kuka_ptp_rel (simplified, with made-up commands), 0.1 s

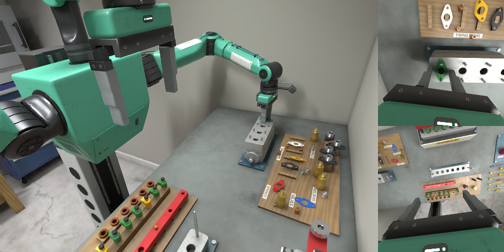R joints 144 40 -110 104 132 -97 59, 465 -186 474, 0 0 -100, 0 -100 0, 110. L joints 112 74 -122 105 93 -77 19, 521 476 117, 0 0 -100, -17 -99 0, 45. Torso joints 630. Base. Camera 674 -411 592, -47 73 -50, 87 49 -9

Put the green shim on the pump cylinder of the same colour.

L: PTP_REL {A1 0.74, A2 0.02, A3 0.78, A4 0.31, A5 0.36, A6 -1.25, A7 0.31}
